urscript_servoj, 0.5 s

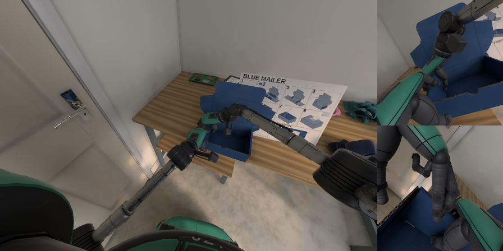R joints 64 20 -74 65 88 -47 -51, 563 25 808, 12 6 -99, 17 98 8, 33, tips 15 22 124, 21 70 125, 4 70 125, -12 71 121, -28 72 109. L joints 0 14 -32 118 -14 -48 45, 466 16 846, 37 -32 -87, -92 0 -39, 75, tips 15 -14 124, 19 -100 126, 4 -106 125, -12 -108 122, -21 -38 54. Torso joints 276. Base. Head 12 42. Camera 120 18 1329, 66 15 -74, 21 -98 -2
servoj([1.1155, 0.3430, -1.2838, 1.1314, 1.5404, -0.8276, -0.8926]) # right
rq_move(169) # right
set_thumb([0.015, 0.022, 0.124]) # right
set_index([0.021, 0.070, 0.125]) # right
set_middle([0.004, 0.070, 0.125]) # right
set_ring([-0.012, 0.071, 0.121]) # right
set_little([-0.028, 0.072, 0.109]) # right
servoj([0.0044, 0.2525, -0.5549, 2.0639, -0.2368, -0.8309, 0.7920]) # left
rq_move(57) # left
set_thumb([0.015, -0.014, 0.124]) # left
set_index([0.019, -0.100, 0.126]) # left
set_middle([0.004, -0.106, 0.125]) # left
set_ring([-0.012, -0.108, 0.122]) # left
set_little([-0.021, -0.038, 0.054]) # left
set_torso([0.276])
set_base([0.000, 0.000, 0.0000])
set_head([0.2098, 0.7412])

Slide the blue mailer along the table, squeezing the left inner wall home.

servoj([1.1134, 0.3438, -1.2828, 1.1315, 1.5411, -0.8254, -0.8951]) # right
rq_move(178) # right
set_thumb([0.015, 0.025, 0.124]) # right
set_index([0.021, 0.068, 0.125]) # right
set_middle([0.004, 0.068, 0.125]) # right
set_ring([-0.012, 0.069, 0.121]) # right
set_little([-0.028, 0.070, 0.109]) # right
servoj([0.0077, 0.2532, -0.5551, 2.0572, -0.2249, -0.8337, 0.7911]) # left
set_index([0.019, -0.102, 0.126]) # left
set_ring([-0.015, -0.106, 0.122]) # left
set_base([0.000, 0.000, -0.0001])
